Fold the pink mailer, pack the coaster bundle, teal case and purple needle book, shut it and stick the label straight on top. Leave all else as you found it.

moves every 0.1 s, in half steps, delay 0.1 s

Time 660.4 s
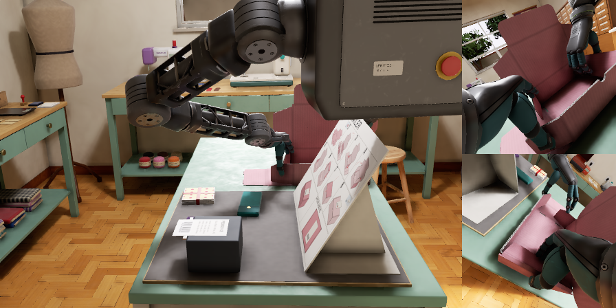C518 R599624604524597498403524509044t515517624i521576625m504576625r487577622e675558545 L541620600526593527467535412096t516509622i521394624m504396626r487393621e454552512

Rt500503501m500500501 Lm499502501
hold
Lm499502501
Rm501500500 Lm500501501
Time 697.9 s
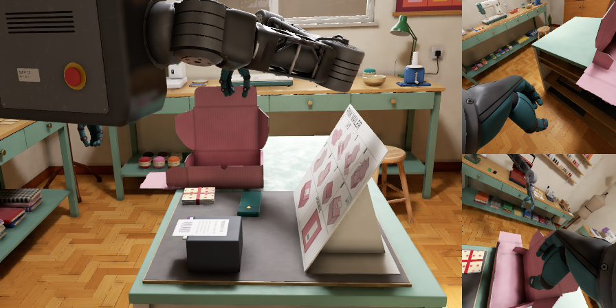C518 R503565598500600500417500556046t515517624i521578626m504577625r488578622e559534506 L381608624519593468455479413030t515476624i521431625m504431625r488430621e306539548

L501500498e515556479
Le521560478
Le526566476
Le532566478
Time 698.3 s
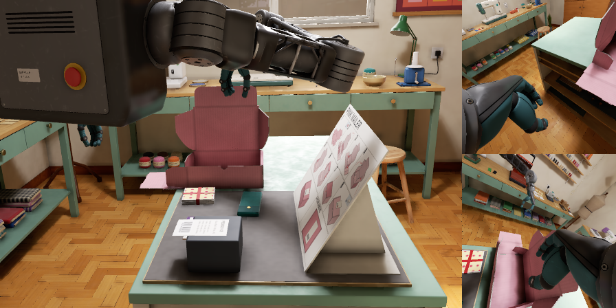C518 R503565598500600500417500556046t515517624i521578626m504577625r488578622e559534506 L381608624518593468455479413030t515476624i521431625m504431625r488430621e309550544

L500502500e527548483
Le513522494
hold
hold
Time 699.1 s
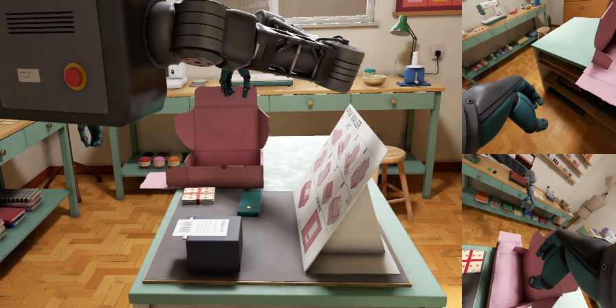C518 R503566598500600501417500556046t515517624i521578626m504577625r488578622e559535505 L383607623519594470453482414031t515477624i521430625m504430625r488430621e314560540

R498584503 L581498449524524484500
R499584506 L580496453524524484500
R499584506 L580496450524522484500
R498584503e488524500 L580498450524522484500
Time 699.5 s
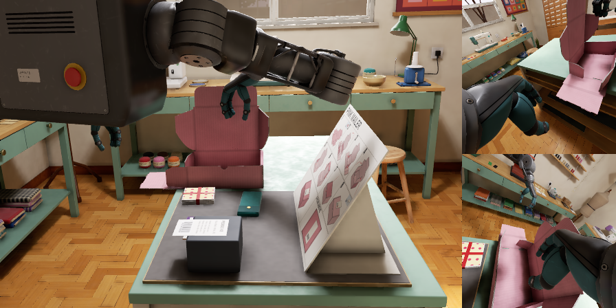C518 R503585599500600500417500556046t515517624i521578626m504577625r488578622e557542504 L400607614525595483438502421045t515483624i521423625m504423625r487422621e315565534

R497584505 L580500450522524483500
R499582506 L579498452523524486500
R499584506 L580498450523522486500
R501584503 L578498449524522484500
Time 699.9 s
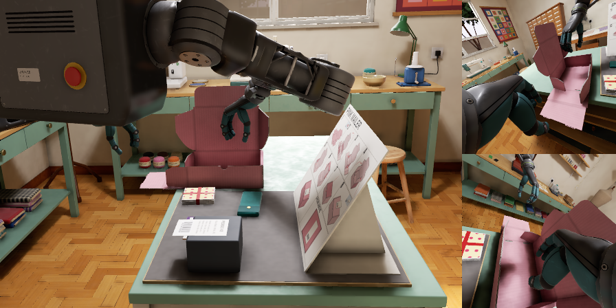C518 R502602600500600500417500556046t515517624i521578626m504577625r488578622e554548505 L417606604533594495428521435045t515483624i521423625m504423625r487422621e318570529

R499584502 L580500450522524483500
R499580502 L579500452524524484500e527526491
R499578502 L578498454524524484500e530526493
R500570500 L579498452523522486500e529524499
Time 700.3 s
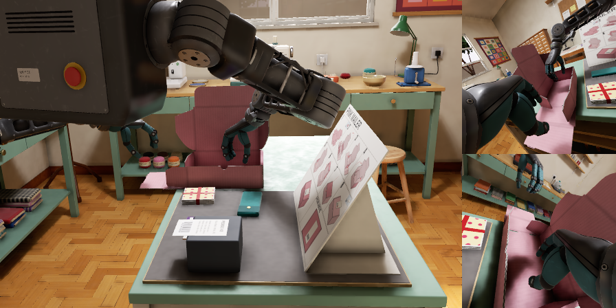C518 R502619600500600500417500556046t515517624i521578626m504577625r488578622e549555505 L434606595543590504421539452045t515483624i521423625m504423625r487422621e323575527

R500564500 L579498452523522486500e529520506
R500552500 L579498452524524484500e530518512
R500538500 L574500456521522485500
R500522500 L546500472513514490500
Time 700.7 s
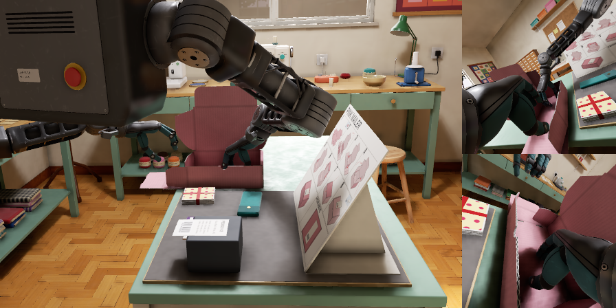C518 R502633600500600500417500556046t515516624i521577625m504577625r488578622e545560506 L451605585553584512420554474045t515483624i521423625m504423625r487422621e330580528

L516500489
Rt497502500
Rt496503500
R502522492t496504500
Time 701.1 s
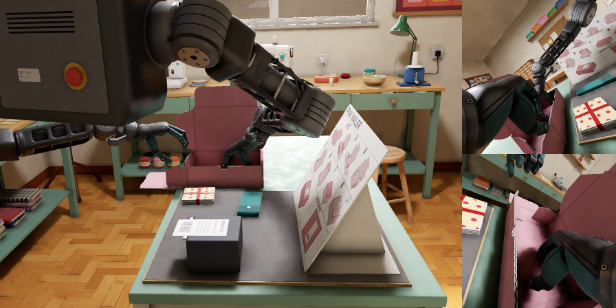C518 R502633601500600500417500556048t518514624i521577625m504577625r488578622e544560507 L457605582557581514421559482045t515483624i521423625m504423625r487422621e332581529

Rt495505500
L496500500
Rt494505500
L497500498
Rt493506500
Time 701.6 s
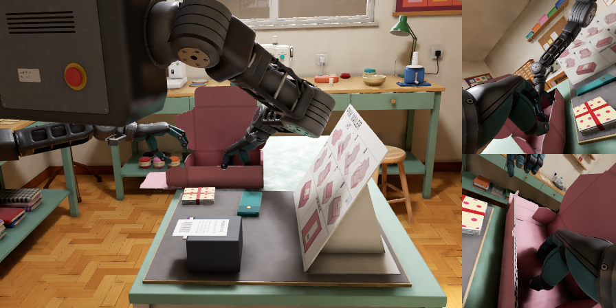C518 R502633601500600500417500556048t517514624i521577625m504577625r488578622e544560507 L457605582557581513421559482045t515483624i521423625m504423625r487422621e332580529

hold
Rt493506500
Rt492506500 L497516501
L497544501
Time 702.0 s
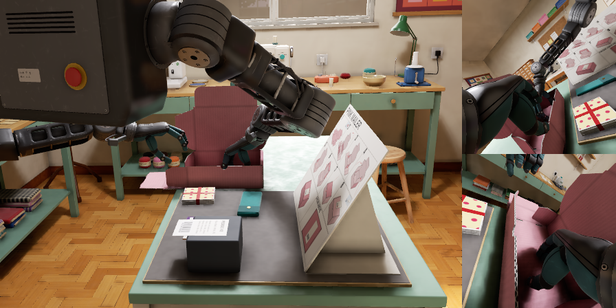C518 R502633601500600500418500557047t517515625i521578625m504577625r488578622e544560507 L457605582557581513421559482045t515483624i521423625m504423625r487422621e332580529

Rt491506500 L499560509
Rt491507499 L501554522
L503534537
Ri501499500 L509514550
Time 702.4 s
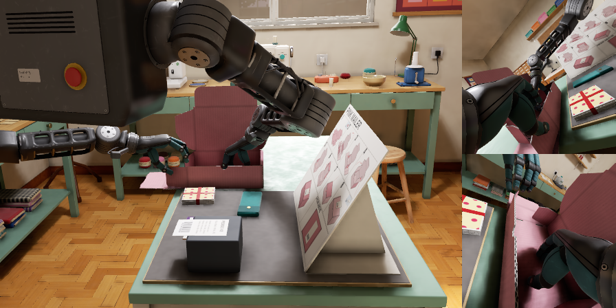C518 R502633601501600500418501557047t517516625i521578625m504577625r488578622e544559507 L457616585557581513421559482045t515483624i521423625m504423625r487422621e332580532

Rt490507499 L519504556
L533500553
Rt490507498 L545500542t499501500
L556500527
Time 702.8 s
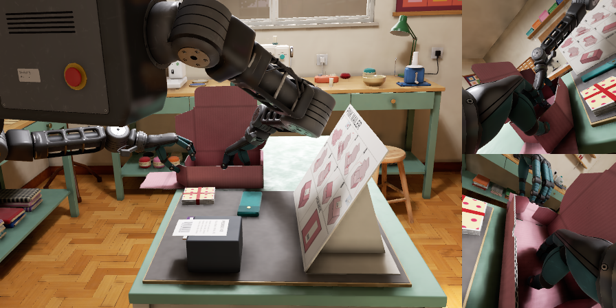C518 R502633601501600500418501557047t517516625i521578625m504577625r488578622e544559507 L462617596557581513421559482046t516484624i521423625m504423625r487422621e339581538

Rt490507498 L562500510
Rt493505499i500499500 L562500491t499499500
Rt496503499 L555500475t499498500
Rt498502500 L546500467
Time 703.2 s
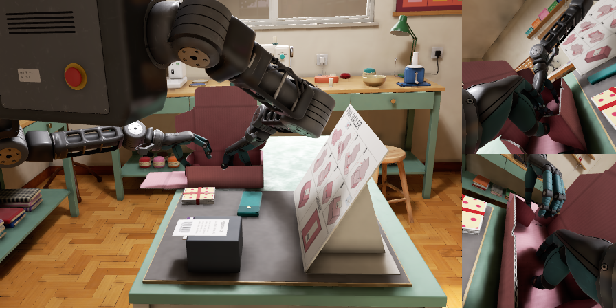C518 R502633601500600501418500557042t510520623i522577625m504577625r488578622e544560507 L475617597557581513421559482048t514486624i521423625m504423625r487422621e350584542

Rt499501500 L525480475t500497501
Rt500501501 L498444499
R500522493t501499501 L462436516t502497500
Rt502499501i499499501 L430460515t502498500e441480501
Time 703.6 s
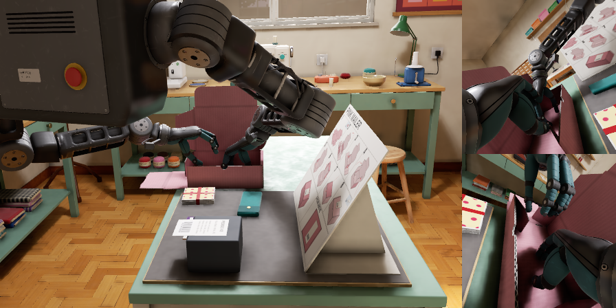C518 R502633601500600501417500556042t510520624i522577625m504577625r488578622e544560507 L479610595557581514421559482045t514483625i521423625m504423625r487422621e354586541

Rt503498501 L406490508t501500500e420474493
Rt503497501 L396502504t500502500e412466490
Rt504497501 L395506506e412462486
Rt505497501i499501500 L396510504500498500500
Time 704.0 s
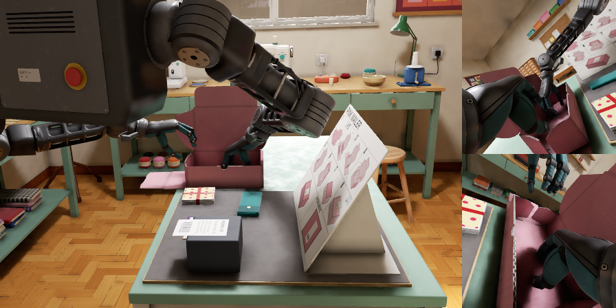C518 R502633602500600501417499556043t511519624i521576626m504577625r488578622e544560507 L460607597557581514421559482045t515483625i521423625m504423625r487422621e339581540

Rt505497501 L399522504504492500500t500501500i500499500m500499500r501499500
Rt506496501 L404536504509482501500
Rt506496501i499502500 L408548505512476500500r500499500
Rt507495501 L412554505514472499500
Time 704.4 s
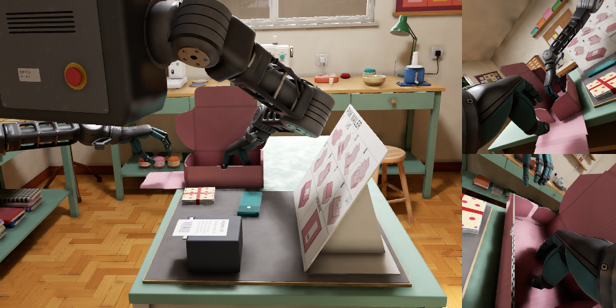C518 R502633602500600501417500556043t512519624i521576626m504577625r488578622e544560507 L439612598556580522423560478047t515484625i521422625m504422625r488422621e324574532

L414558506517470499500
Rt507495501 L415560504517468499500
Rt507494501 L423566502516472501500
Rt508494501i500502500 L440576503511480502500
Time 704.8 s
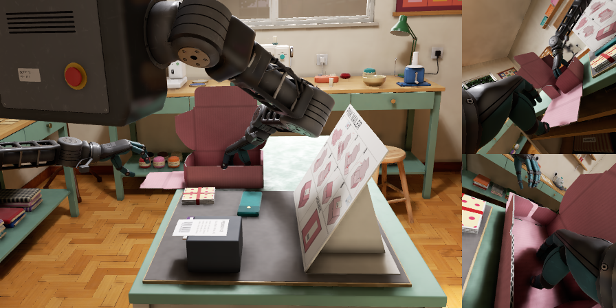C518 R502633602500600501417500556044t513518624i520577625m504577625r488578622e544560507 L421623601550576542429563469047t515484625i521422625m504422625r487421621e325578510

L461588502506488501500
Rt509493501 L478598498
L491580495e555524494
Rt509492500 L497542493e524510503
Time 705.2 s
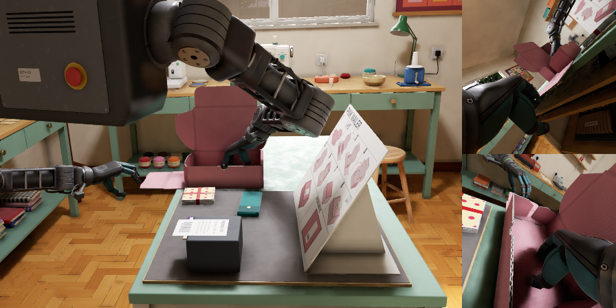C518 R503633602501600501417500556044t514518624i521578625m504577625r488578622e544560507 L414642602546574549431565466047t515484625i521422625m504422625r487421621e341586496

Le503502502
Ri500501500 L499502494
Rt507493501
Rt502497501i501500500
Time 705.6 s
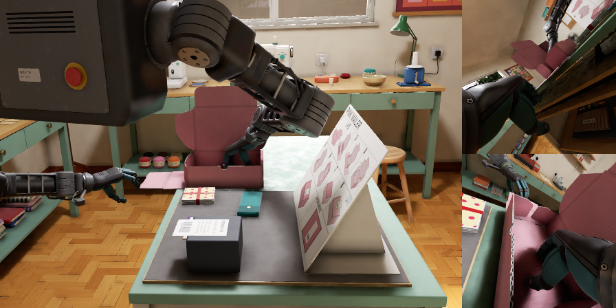C518 R503633602500600501417500556048t518515624i520578625m504577625r488578622e544560507 L414644602546574549431564466047t515484625i521422625m504422625r487421621e344588496

Rt498505500i501497500m500499500
Rt497511499i500494500m500497500 L497502493
Rt498515498i500492499
Rt498514498
Rt498511499i500493500
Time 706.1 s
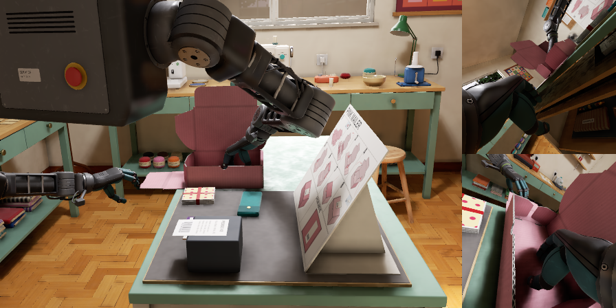C518 R503633602500600501417500556044t517517624i520576625m504575625r488578622e544560507 L414645601546574549431564466047t515484625i521422625m504422625r487421621e344588496

Rt499507500i500498500
Rt498504500i500502500m500501500 L498506499
Rt499501500 L513534498
Rt499500500i500504500 L531556496e548518513
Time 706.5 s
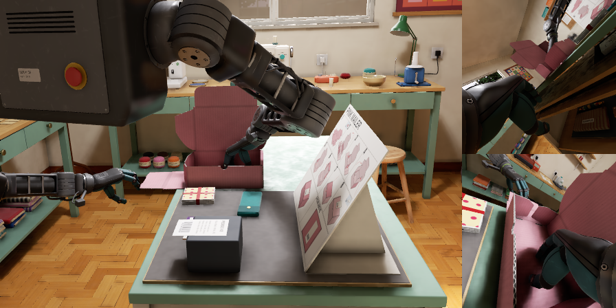C518 R503633601501600500417500556039t516519624i521572624m504575625r488578622e544559507 L414646601546575549431564466047t515484625i521422625m504422625r487421621e345588496

Ri500504501 L554544496e538516519
Rt499499501m500502501 L564514495503500499500e524510515
L553480495508498491500e529508494
L534456495515496483500e539504475
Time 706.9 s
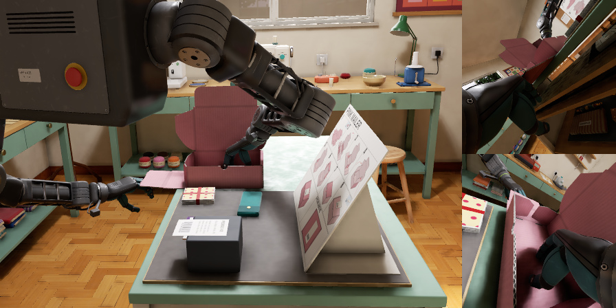C518 R503633602501600500417500556040t516519624i520572624m504575625r488578622e544560507 L426652601546573550432565467047t515484625i521422625m504422625r487421621e352591499

L518442494520496475500
L509434496522498471500
Rt499499500 L513434498521498470500
L523436500521500470500m500499500
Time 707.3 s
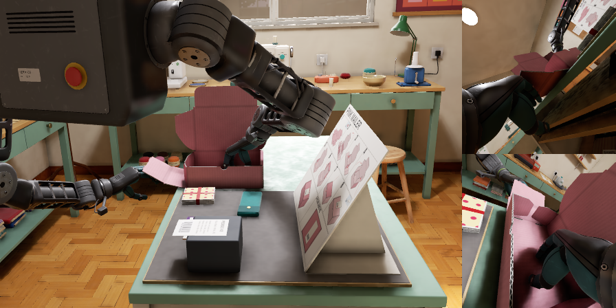C518 R503633602501600500417500556040t516519624i520573625m504576625r488578622e544559507 L431639601557556560446580476047t515484625i521422625m504423625r487421621e361592494

L540444499517502468500m500498500e541506509
Rt499499501i501504501 L552454499515504467500e530508523
L557460500511510471500e524508534
L558460501506516478500e519508538
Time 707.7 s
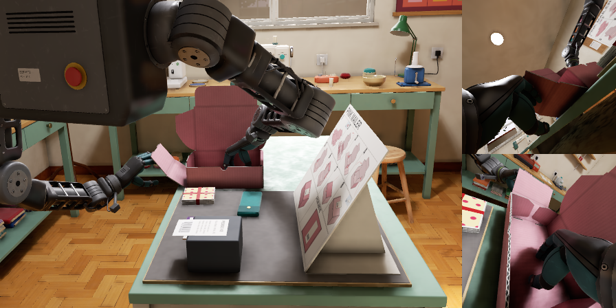C518 R503633602500600501417500556041t516518624i521573625m504575625r488578622e544560507 L440627602568534565465593488047t515484625i521423625m504421625r487421621e369593495

L558458501498524492500i500498500e498504538
L554460500491528506500m500501500e469504542
L543466503490530517500i501497500
L535472500488528523500i501497500
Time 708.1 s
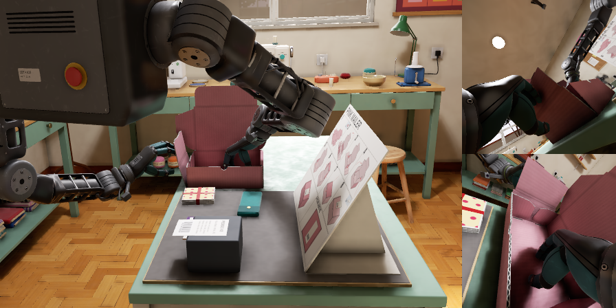C518 R503633602501600501417500556041t517519624i521573625m504576625r488578622e544559507 L452619602579533551466594492047t515484625i521423625m504421625r487421621e369594503

L531478500488524528500i501497500
L528482501488522530500
L525486501487520532500i500497500e444480580
L525488501487520532500e446472591
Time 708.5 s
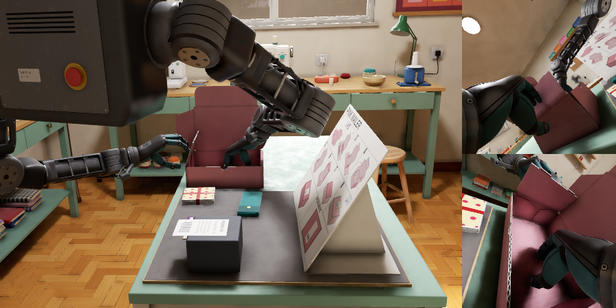C518 R503633602501600501417500556041t517518624i521573625m504576625r488578622e544560507 L459615602578553534447584491046t515484625i521424625m504422625r487421621e356592515

L528492501487518532500i500494501e451462603
L528496501487518532500e458452615
L523500500489516533500i501495501
L521504501489516533500
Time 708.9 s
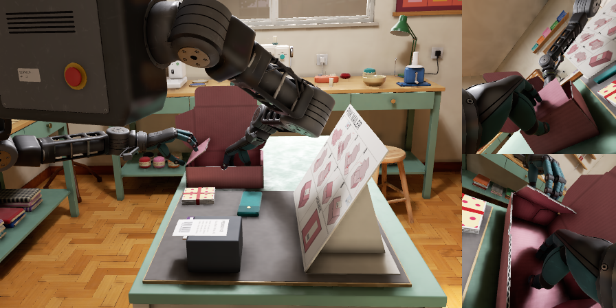C518 R503633602501600501417500556042t516518624i521573625m504576625r488578622e544559507 L464614602567572519428569492048t515484625i521421625m504422625r487421621e345585536

L520504503488514535500
L518506502488512535500
L516508501489512538500i500501500
L514510499490510536500i500502500
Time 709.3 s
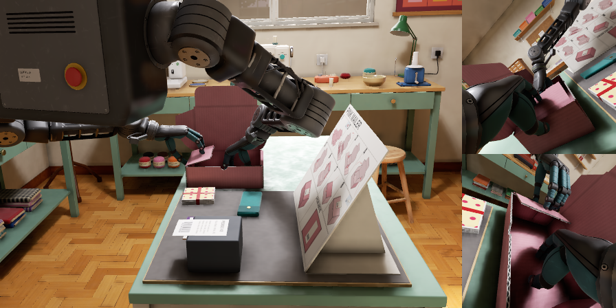C518 R503633602501600500417500556042t517518624i521573625m504576625r488578622e544560507 L467615603549587507413550495049t515484625i522418626m504422625r487421621e344574556

L512506500494506522500i499503500
L502506497m500499501
L499504494499500502500m500498501
hold
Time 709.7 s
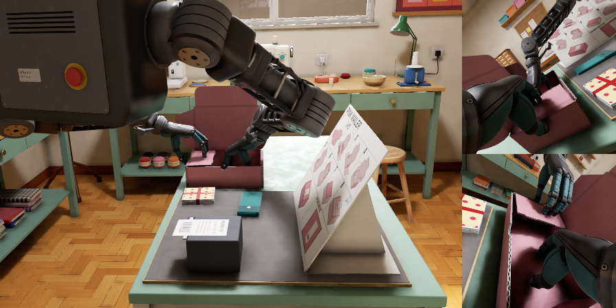C518 R503633602501600500417500556042t517518624i521573625m504576625r488578622e544560507 L469616603538593502407538497048t515484625i521421626m504422625r487421621e349570563

hold
hold
L503508495499502513500t500499500i500501500m500501500r500505500
L506516494499502528500t501488498i500507499m500504499r500506500
L508520495500502535500t502476495i500514498m500508498r500503500e537478535
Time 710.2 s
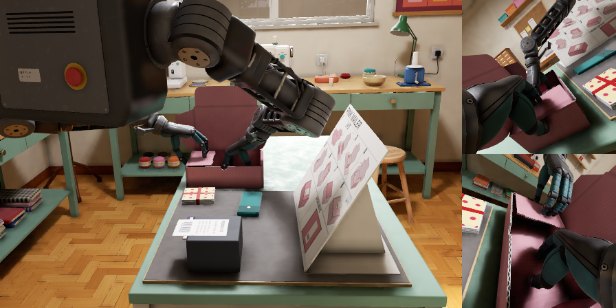C518 R503633602501600501417500556042t516518624i521573625m504576625r488578622e544559507 L469617603535594501406535497048t515484625i521421626m504421626r487422621e350570564

L506522494499502537500t503468491i500517496m500509498r500503500
L508524495499500537500t502474493i500511497m500506498
L511526493500500535500t501481496i500507499m500504500r500504500
L512530491501500533500t501489498i500502500m500501500
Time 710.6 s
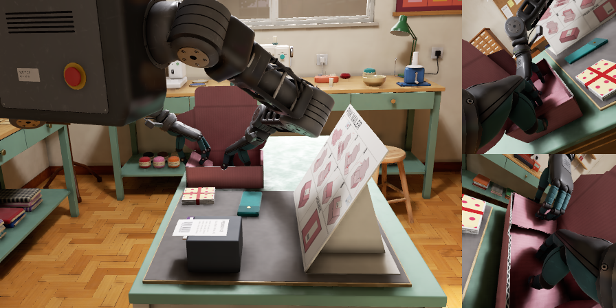C518 R502633602501600500417500556043t516516624i521573625m504576625r488578622e544559507 L468620603509600500400509498030t515475623i521433624m504429624r487427621e357565570

L512532491499500532500t501494499i500497501m500498501
L511536493498500534500t501496500i500494501m500497501r500501500
L509534494499500532500t502492499i500497501m500498501
L505522496501500522500t503479495i500506499m500503499
